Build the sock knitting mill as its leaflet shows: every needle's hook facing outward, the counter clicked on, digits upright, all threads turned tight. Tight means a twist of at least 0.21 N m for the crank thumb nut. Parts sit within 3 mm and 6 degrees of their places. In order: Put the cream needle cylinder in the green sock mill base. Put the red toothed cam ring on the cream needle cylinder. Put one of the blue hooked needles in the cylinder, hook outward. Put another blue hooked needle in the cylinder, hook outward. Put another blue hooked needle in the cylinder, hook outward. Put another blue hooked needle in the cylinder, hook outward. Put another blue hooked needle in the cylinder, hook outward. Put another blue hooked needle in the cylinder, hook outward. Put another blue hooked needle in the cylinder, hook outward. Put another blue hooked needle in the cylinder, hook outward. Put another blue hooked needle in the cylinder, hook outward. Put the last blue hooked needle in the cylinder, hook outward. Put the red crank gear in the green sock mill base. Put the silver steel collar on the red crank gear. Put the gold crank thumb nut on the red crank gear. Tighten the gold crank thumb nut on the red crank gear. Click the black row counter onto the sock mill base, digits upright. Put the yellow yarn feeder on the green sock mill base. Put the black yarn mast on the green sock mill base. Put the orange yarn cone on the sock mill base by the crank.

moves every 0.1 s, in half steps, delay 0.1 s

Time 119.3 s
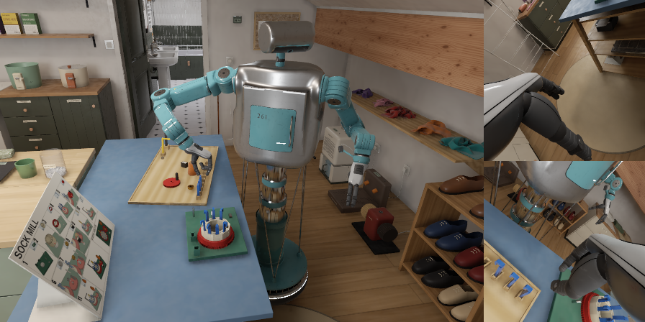C527 R460665547500600495600500501010t515529624i516565626m507543575e412602608 L615677522502599515529486594096t515512623i521394624m504394625e636633607

R474538589500506500500
R482538562500504500500
R489534534
R495522513
hold
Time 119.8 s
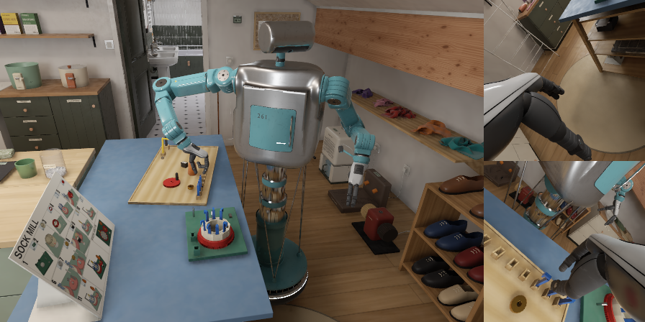C527 R456672559500600494600500499010t515529624i516565626m507543575e411596620 L615677522502599515529485594096t515512623i521394624m504394625e636633607

hold
hold
R502512501500502500500
R503526502t500503500i500495499
R503532502502502501500t500505500i500493499
R500528500
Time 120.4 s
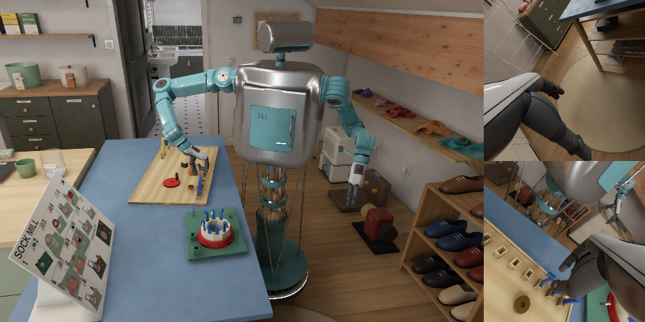C527 R456676559500600494600500498008t515530624i516563626m507543575e412598619 L615677522502599515529485594096t515512623i521394624m504394625e636633607

R500518500500500500500t500505500i501495500
Rt500504500i501496500
Rt500504500i501496500
R500496500t500502499i500498499
R498484499t501507497i501494497m500500498
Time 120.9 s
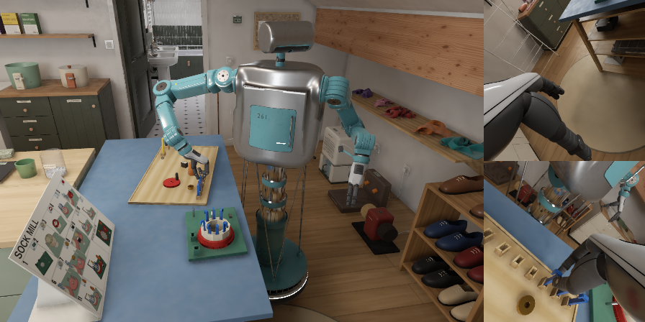C527 R457679559499600495600501498000t515535625i516557626m507543575e412599619 L615677522502599515529485594096t515512623i521394624m504394625e636633607

R498470499t501512496i501489496m500500497
R500462500t501512496i502489496m500500497
R502466501i502489496m500500497
R500480500i502488496m500500497
R500492500m500500497
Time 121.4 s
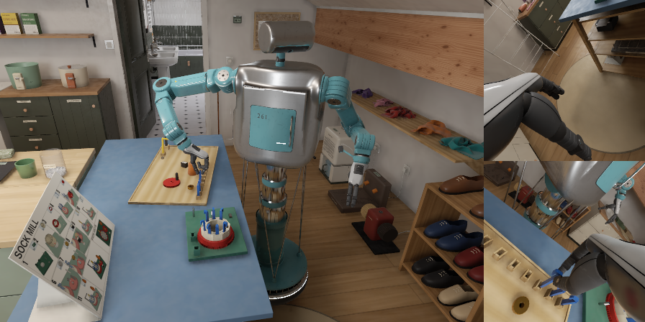C527 R457671559499600495600501497000t515536624i517556625m507543571e411596620 L615677522502599515529485594096t515512623i521394624m504394625e636633607

Rm500500497
R500500500
R500498500t502512496m500500497
R500480500
R501456498m500500497
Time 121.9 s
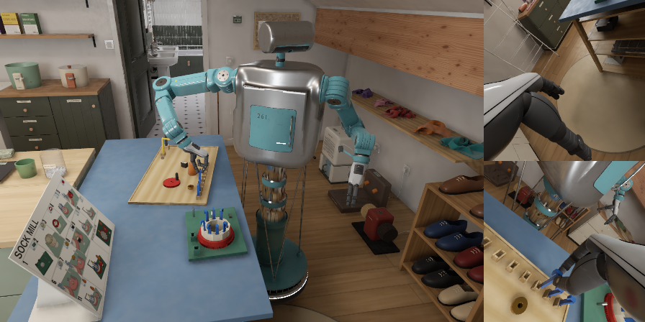C527 R456669559499600495600501498000t515536624i516556625m507544566e411595621 L615677522502599515529485594096t515512623i521394624m504394625e636633607

R502428494500504500500
R504404488500506500500
R508392481501512498500t503512496m500501498
R513390470501518498500
R519396454501526498500
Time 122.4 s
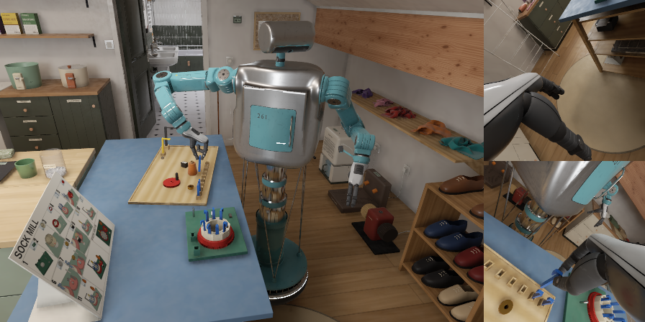C527 R458644555499600495599501489000t515536624i516556625m507545563e411588623 L615677522502599515529485594096t515512623i521394624m504394625e636633607

R524404437502536497500
R533424419502548497500e494518439
R539446404501556496500e498520422
R542472394501560496500
R542494391500564497500
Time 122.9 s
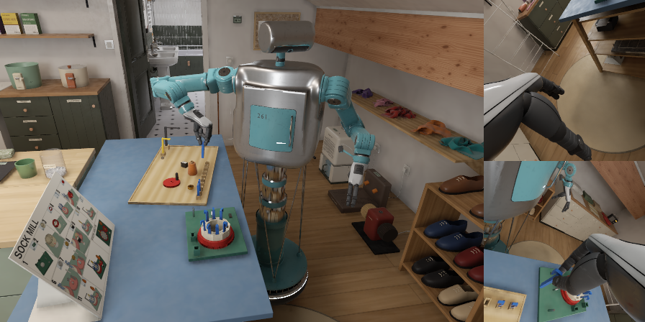C527 R467627533499600498585499447000t516536624i516556625m507545563e410593605 L615677522502599515529485594096t515512623i521394624m504394625e636633607

R543514389498564496500
R544528392498564496500
R543540396497562498500
R542550398497562498500
R539560401497560498500
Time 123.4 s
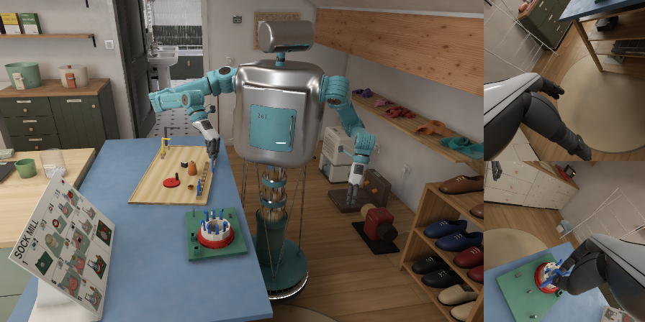C527 R477633508501600498548498412000t516536624i516556625m507545563e418603579 L615677522502599515529485594096t515512623i521394624m504394625e636633607

R538566406497556498500
R536572409496554499500
R535576413496552499500
R532580423496546499500
R528580435497538500500
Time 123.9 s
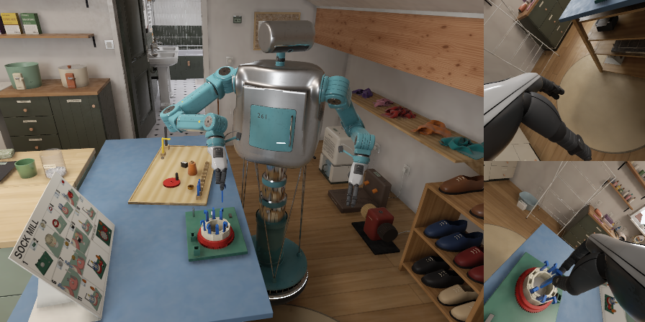C527 R487650483502600495499495400000t516536624i516556625m507545563e437616561 L615677522502599515529485594096t515512623i521394624m504394625e636633607

R518568458497526500500t501511496
R510552477497516500500e530520488
R503530492
R501512498499502502500
hold
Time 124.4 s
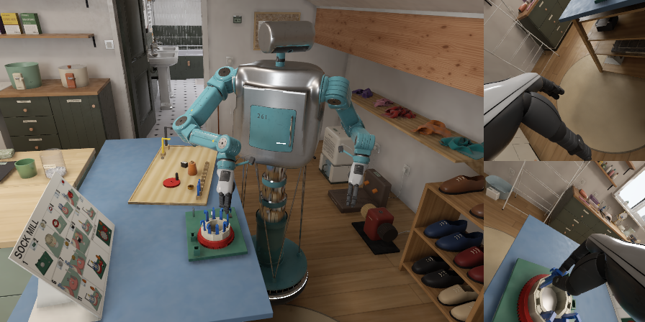C527 R490663474501600494482494402000t516536624i516556625m507545563e445620557 L615677522502599515529485594096t515512623i521394624m504394625e636633607

hold
R499502502500498500500
R497502500499490502500
R497504500499484502500
R497506500
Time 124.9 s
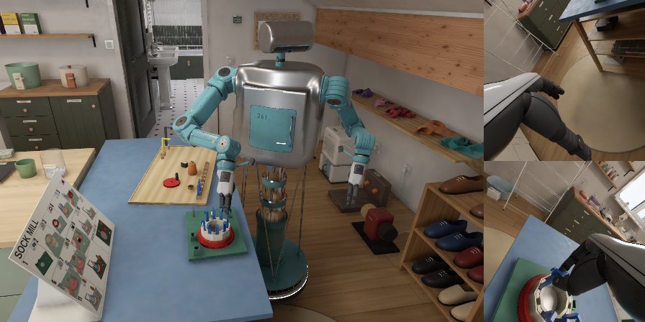C527 R490664475500600493488493401000t516536624i516556625m507545563e444620558 L615677522502599515529485594096t515512623i521394624m504394625e636633607

R498510499500496500500
R500512500
R500512500
R500512500
R500512500
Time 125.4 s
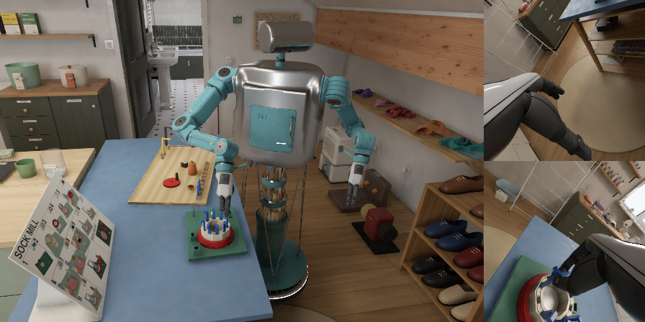C527 R490666474500600493490493401000t516536624i516556625m507545563e444621558 L615677522502599515529485594096t515512623i521394624m504394625e636633607

R502512501
R500512500
R500512500
R500512500
R500512500
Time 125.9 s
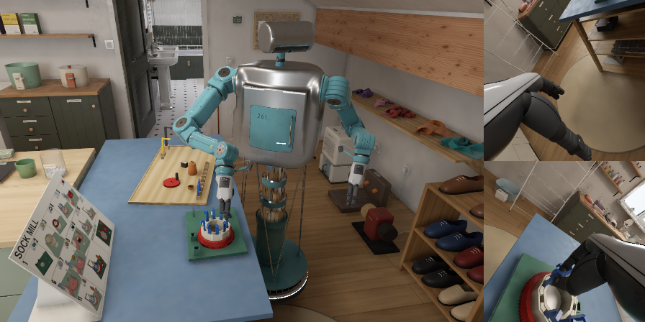C527 R490669475500600493490493401000t516536624i516556625m507545563e445623559 L615677522502599515529485594096t515512623i521394624m504394625e636633607

R500510500
R500510500
R500512500
R500512500
hold
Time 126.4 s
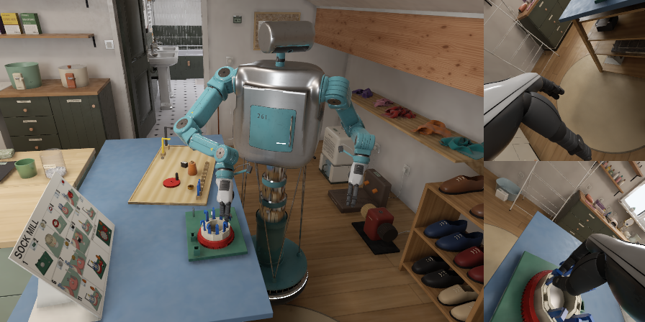C527 R490672474500600493490493401000t516536624i516556625m507545563e446624559 L615677522502599515529485594096t515512623i521394624m504394625e636633607

hold
R500500500
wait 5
R498500499t500508498i501491497
Rt500502499i500497499
R500498500t500499500i500501500
Rt500499500i500502500
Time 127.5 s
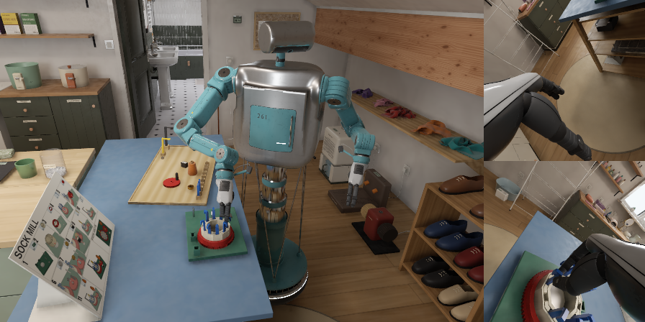C527 R490672474500600493490493401000t515535624i516556625m507545563e446624559 L615677522502599515529485594096t515512623i521394624m504394625e636633607

R500500500t501499500i500502500
R500496500t501498500i500502500
R500480500t500498500
R499460502500498500500t500498500i500503500m500500502
R494450511500492500500t499496500i499505500
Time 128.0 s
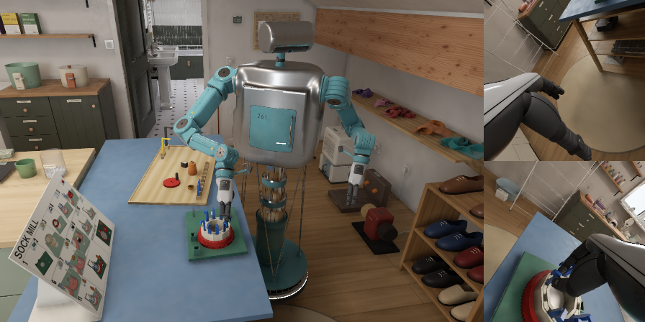C527 R490669474500600493490493401004t516532624i516559625m507545563e445622559 L615677522502599515529485594096t515512623i521394624m504394625e636633607

R486450527502484501500i499505500m500499507
R473460557502464501500m500499504
R461474586503444502500m500498505
R452486607503432502500m499499504
R450494613503428502500
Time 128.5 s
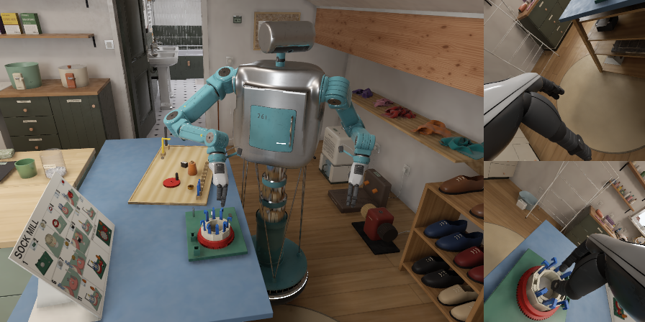C527 R483659489500600494521494403010t515529624i515565625m507543570e427615573 L615677522502599515529486594096t515512623i521394624m504394625e636633607

R450502616503428502500
R450506616503426502500m500501502
R449512615503426502500
R448516612502428504500m500501502
R450520613500428503500
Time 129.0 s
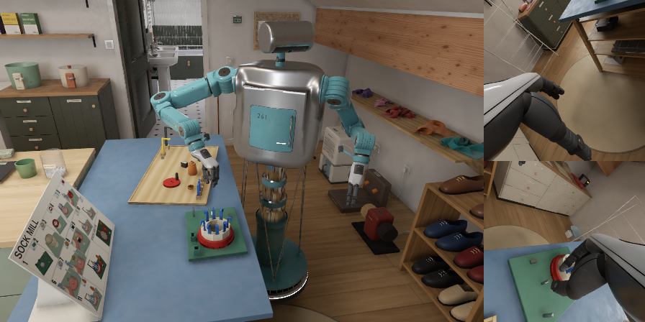C527 R470660519500600495577497437010t515529624i515565625m506543573e413602598 L615677522502599515529486594096t515512623i521394624m504394625e636633607

R451526611500428503500
R454534604500432503500
R459542592500440503500
R470542568502458501500
R482538539502476501500
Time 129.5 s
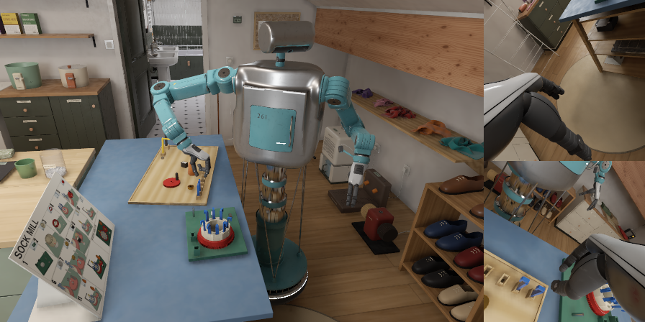C527 R458668546500600494600500491010t515529624i515565625m506543574e411598612 L615677522502599515529486594096t515512623i521394624m504394625e636633607

R492524517
R498510503502496501500
R500502500
hold
R500502500
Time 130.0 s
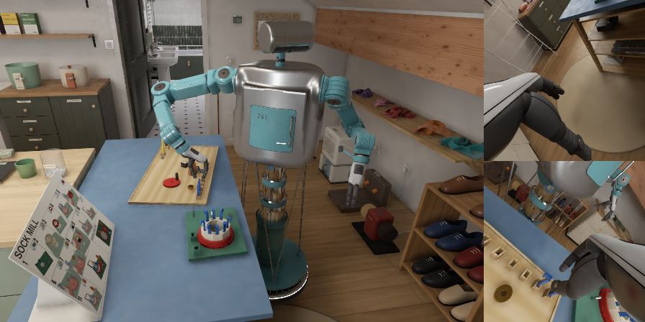C527 R456672549500600494600500498010t515529624i515565625m506543574e411599612 L615677522502599515529485594096t515512623i521394624m504394625e636633607

R500514503
R501526506t500502500i500497500
R500530503500502500500t500504500i500495500
R500528500i500495500e502506491
R500518500t500503500i500494500
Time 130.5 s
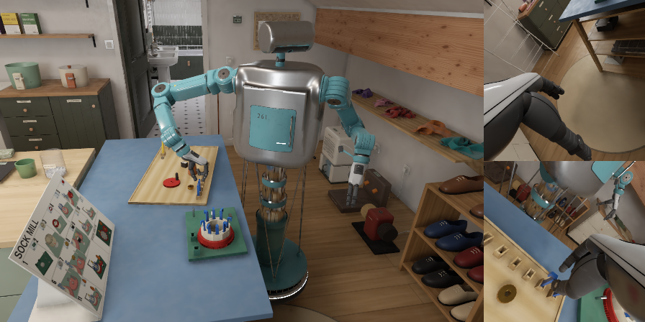C527 R456678550500600495600500497006t515531624i515562626m506544574e412601611 L615677522502599515529485594096t515512623i521394624m504394625e636633607

Rt500503500i501494500
Rt500503501i501494500
R500498500t500503501i501494500
R500484500t500502499i500496498
R500470500t501507497i501492496m500500498
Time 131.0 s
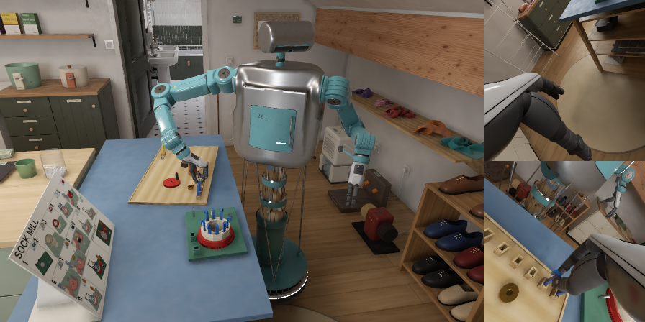C527 R456678550500600495600500497001t515533625i516555626m506544574e411601611 L615677522502599515529485594096t515512623i521394624m504394625e636633607

R500464500t502513495i502488495m500500497
R500466500m500500497
R500478500t501513496i502488496m500500497
Rm500500497
Rm500500497
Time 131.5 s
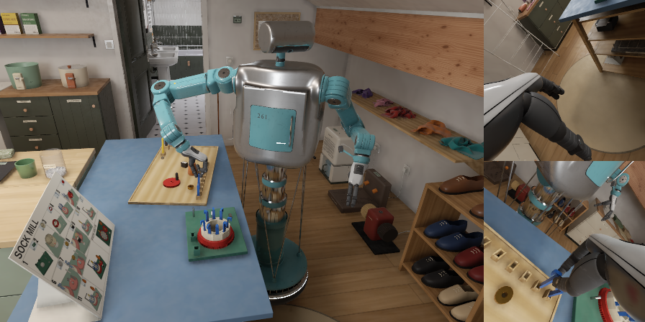C527 R456671550500600495600500497000t515535624i516554626m506544570e411598612 L615677522502599515529485594096t515512623i521394624m504394625e636633607

Rt502512496m500500497
R503498500
R517486498500504500500m500500497
R535474494501508498500
R565466488503516500500m500500497
